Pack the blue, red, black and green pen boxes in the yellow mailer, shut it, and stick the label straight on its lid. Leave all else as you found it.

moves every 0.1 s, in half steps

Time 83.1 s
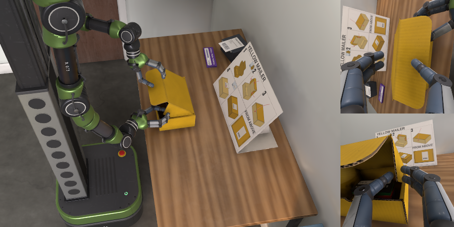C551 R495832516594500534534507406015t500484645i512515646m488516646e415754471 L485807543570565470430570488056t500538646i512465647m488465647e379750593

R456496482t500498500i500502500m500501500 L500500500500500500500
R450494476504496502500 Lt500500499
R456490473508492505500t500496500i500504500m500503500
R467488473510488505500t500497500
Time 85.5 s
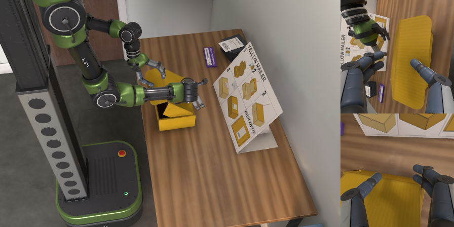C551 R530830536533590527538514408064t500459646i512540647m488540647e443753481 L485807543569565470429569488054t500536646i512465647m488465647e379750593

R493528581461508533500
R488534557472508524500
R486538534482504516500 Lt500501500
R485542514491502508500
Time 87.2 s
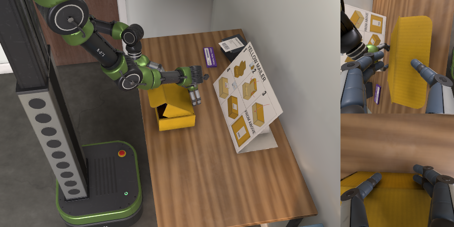C551 R527844550514599503531498405065t500458645i512540647m488540647e459746494 L486811543566569469425565486055t500537645i512465647m488465647e381751592

L514536501497500518500t500501501
L520534502496500524500t500500501
L523534503495500526500
L525532503495500526500t500498500
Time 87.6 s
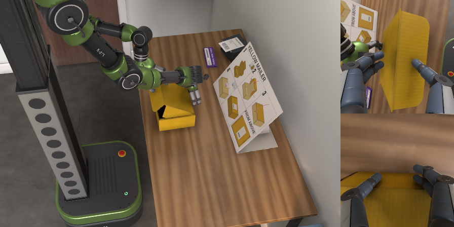C551 R527844550514599503531498405065t500458645i512540647m488540647e459746494 L488817544555577467417554485057t500539646i512465647m488465647e388753588

L525532503496500524500
L525528503497500518500t500497500
L523526503t500497500
L513524502502500499500t500496500
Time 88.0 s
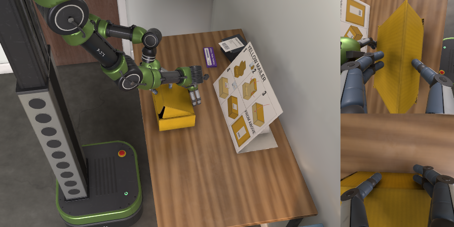C551 R527844550514599503531499405065t500458645i512540647m488540647e459746494 L492822544547581465412544484057t500539646i512465647m488465647e398754585

L504524500503498489500
L495524499504498479500t500495500
L489526497503500475500
L485528498504500472500
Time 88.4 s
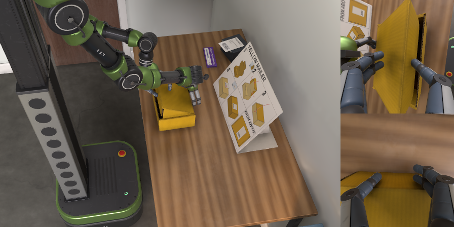C551 R527844550514599503531498405065t500458645i512540647m488540647e459746494 L491826544555577467417553485055t500537646i512465647m488465647e394754586

L484526496505500474500t500497500i500499500m500498500
L485522498505500481500t500498499
L486518497502500492500t500502499i500496500m500496500
L489512497497500511500t500503500m500497500
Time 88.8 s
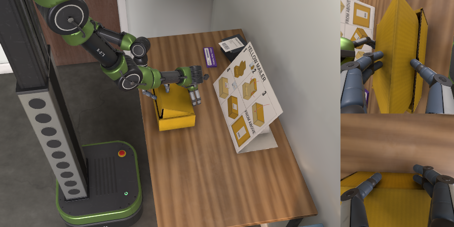C551 R527844550514599503531498405065t500458645i512540647m488540647e459746494 L489830544562572469422561486056t500536645i512464646m488462647e389753588

L491506496494500529500t500504500m500498500
L492502495492500540500t500505500i500497500m500498500
L489506497492500545500t500505500i500496500m500498500
L486514497492500545500t500505500i500496500m500499500
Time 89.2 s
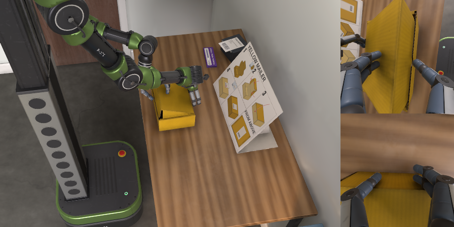C551 R527844550514599503531498405065t500458645i512540647m488540647e459746494 L487831543545582465411542483067t500542645i512459647m488456646e396754585

L486520497494500544500
L486528497494500536500
L487534498495500526500m500503501
L490532499
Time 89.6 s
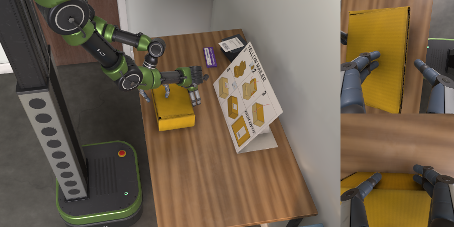C551 R527844550514599503531498405065t500458645i512540647m488540647e459746494 L485835543529588463405524482071t500544645i512457646m488454646e405755583

L492524498m500505501
L495514499499500503500
Lm500505500
Lm500506500
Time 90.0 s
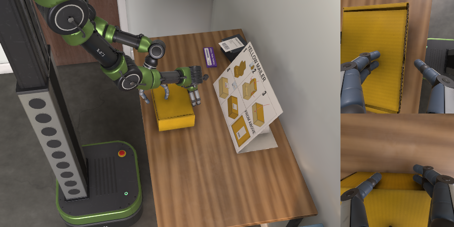C551 R526844550514599503532498405065t500458645i512540647m488540647e459746494 L484838543528588462404522482071t500544645i512457646m488454647e406755583

Lm500507500
Lm500508500
Rt500501500
R498494501 L496502500m500508500
R500486500 L495494499m500509501
R503470501 L497480502500500504500m500509501
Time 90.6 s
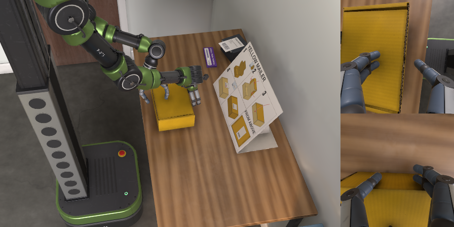C551 R527843550514599503532498405064t500459646i512540647m488540647e459746493 L484838543528588462404522482070t500544645i512457646m488456646e406755583

R508450502 L497464507
R509436499 L501450521503496501500t500499500i500501500m500500499
R507428496 L501446539506492499500m500496499
R498434489502500499500t500503500i500498500m500498500 L504452561510488497500t500498500m500499499
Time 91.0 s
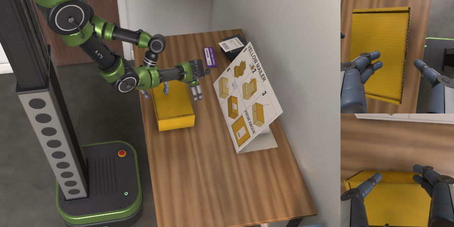C551 R528835550514599503532498405064t500459646i512540647m488540647e455748491 L484832545527589463404521481067t500544645i512458646m488462647e403755583

R487446482504500500500t500510499i500493499m500493499 L509460584512484493500t500493500i500505500m500504500
R477464474504500500500t500501500i500499500m500499500 L514470597515482491500t500499500i500501500m500501500
R468478470504500500500t500508499i500493500m500493500 L521476604519480489500t500492500i500507500m500506500
R464488468504500500500t500501500i500497500m500497500 L527482606521478485500t500497500i500503500m500502500
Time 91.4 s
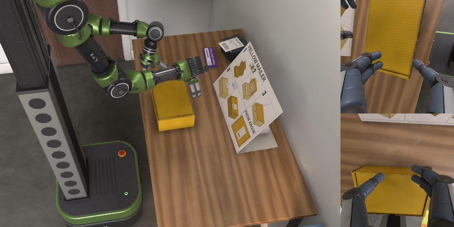C551 R525826546514599505532500405055t500464645i512536646m488536646e449751487 L487825562535590474408528473061t500539645i512461647m488463646e399755583

R461492467503500501500t500507499i500495499m500495499 L531490605523478484500t500494500i500504500m500504500
R462494469501500502500t500501500i500497500m500497500 L533498604524478481500t500489498i500509499m500509499
R465494472500500504500t500505500i500496500m500496500 L537504604524478481500t500497500i500503500m500502500
R467494476499500505500t500510498i500492499m500492499 L539508603524480478500t500492499i500507499m500507499
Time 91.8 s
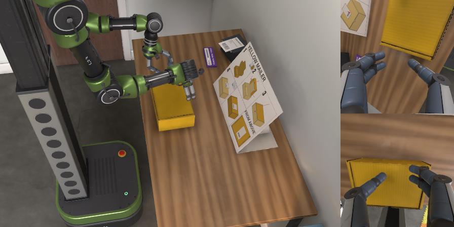C551 R519825541514599507532502405045t500469645i512531646m488531646e441753482 L493824581546588491415541466044t500530644i512468646m488470646e397754581

R469496479498498504500t500500501i500499500m500499500 L539512603524480478500t500503501i500500501m500499501
R467496480496498505500t500505500i500495500m500495500 L539514603524480478500t500499500i500501500m500501500
R470496481496498505500t500498501i500499501m500499501 L539516603524480478500t500502501i500501501m500499501
R469496479496498505500t500502501i500496501m500496501 L542516603523480477500t500499500i500501500m500501500
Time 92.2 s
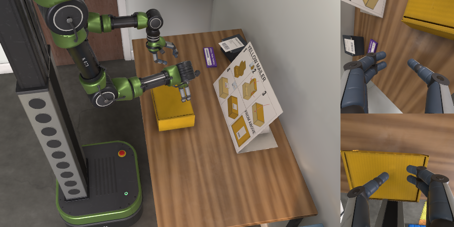C551 R514825538511599505533501405036t500474645i512527646m488527646e437754480 L499826597555583506424553463043t500530645i512469646m488471646e399755581

R469496479496498505500t500503500i500498500m500498500 L539518603523480477500t500492499i500506499m500506499
R469498479497498507500t500510497i500494498m500494498 L539516603523480477500t500499500i500501500m500501500
R469498479497498507500t500502500i500498500m500498500 L539516603524480478500t500494499i500506499m500505499
R469496479496498505500t500505499i500495499m500495499 L540516604524480478500t500501501i500502501m500501501
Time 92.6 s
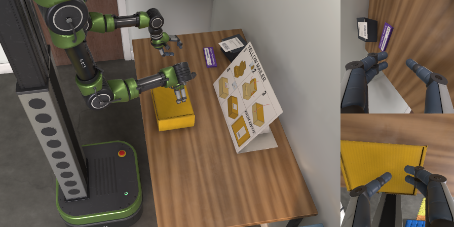C551 R508824534507600503534501406025t500480644i512522646m488522645e434754478 L507829617565572525438569463036t500526645i512473646m488473646e403755581

R469496479496498505500t500498502i500499501m500499501 L540516604524482478500t500495499i500504499m500504499
R467496480496498505500t500504499i500497499m500497499 L540516600524482478500t500501501i500500501m500499501
R470496481496498505500t500511496i500491498m500491498 L537514597522482478500m500499500
R470498481496498505500t500498501i500500501m500500501 L533514585519484481500t500503501m500499501
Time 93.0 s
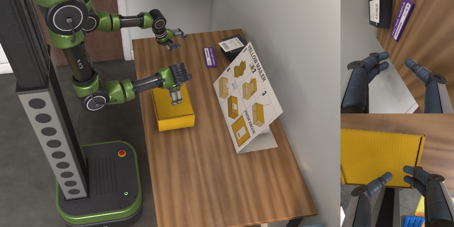C551 R503824531505600501535499406018t500483643i512519645m488519645e430755476 L514832636569559542451581467033t500525645i512475647m488475646e410755584

R472498482496500505500 L526510571517488485500
R477496486496500505500 L517506548512492488500
R482498490 L509502527
R489498493t500499500
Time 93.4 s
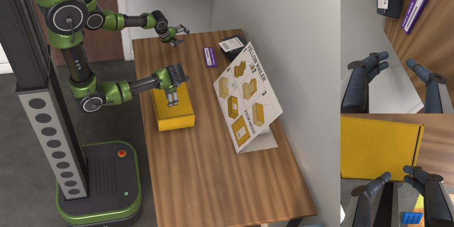C551 R500823528502600499535498406024t500479646i512520647m488520647e427755475 L518833645571551549459586471035t500526646i512474647m488475647e415754587

hold
hold
hold
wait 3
L498498497
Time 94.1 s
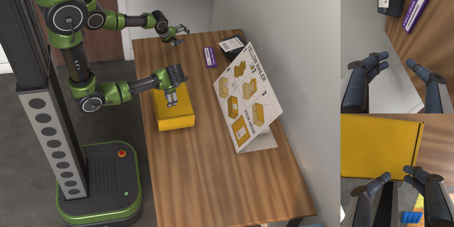C551 R499823528502600498535498406025t500478646i512520647m488520647e427755475 L518833646571550550459587471035t500527646i512474647m488475647e416754587

hold
hold
hold
B501500499
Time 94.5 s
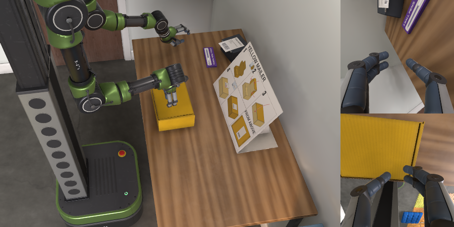C551 R499823528502600498535498406025t500478646i512520647m488520647e427755475 L518833646571550550459587471035t500527646i512474647m488475647e416754587

B508501492
B520503478
B532505465
B540506458
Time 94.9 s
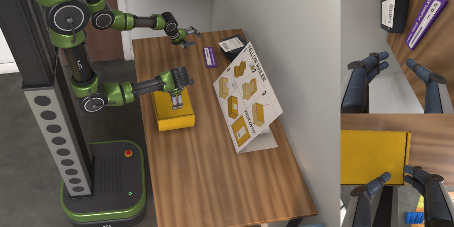C551 R507823522502600498528498404025t500478646i512520647m488520647e431755475 L536832639575549544458587474035t500527646i512474647m488475647e427754588

B541506458
B534505463
B522503475
B509501490
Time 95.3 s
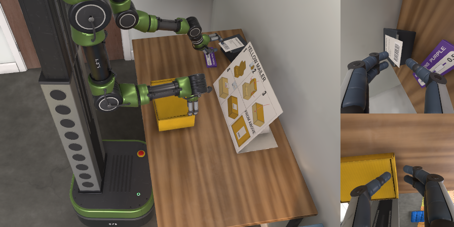C551 R522824516501600498519498402025t500478646i512520647m488520647e440755476 L562834629578551537454586478035t500527646i512474647m488475647e448754589

hold
hold
hold
hold
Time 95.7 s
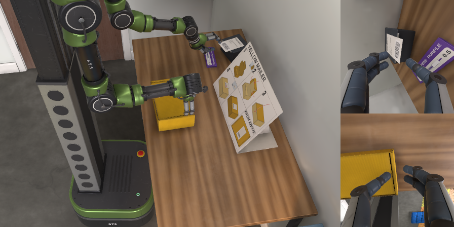C551 R518823516502600498519498402025t500478646i512520647m488520647e440755476 L558832629579549537456587478035t500527646i512474647m488475647e448754589

hold
hold
hold
hold
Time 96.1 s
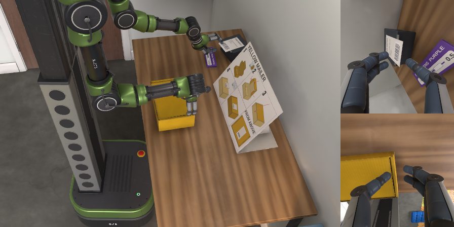C551 R521823516501600498519498402025t500478646i512520647m488520647e440755476 L560834629578550537455587478035t500527646i512474647m488475647e449754589

hold
hold
R500500500
hold
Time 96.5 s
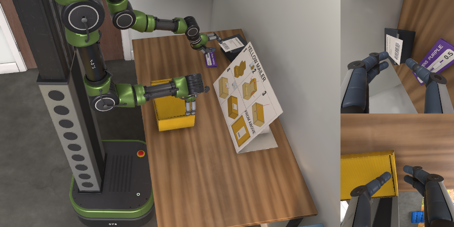C551 R520823516501600498519498402025t500478646i512520647m488520647e440755476 L559833629578550537455587478035t500527646i512474647m488475647e448754589

L503502501
L504504502t500499500i500502500m500501500
L510508508t500497499i500503499m500502499
L519514512t500493498i500506498m500505498
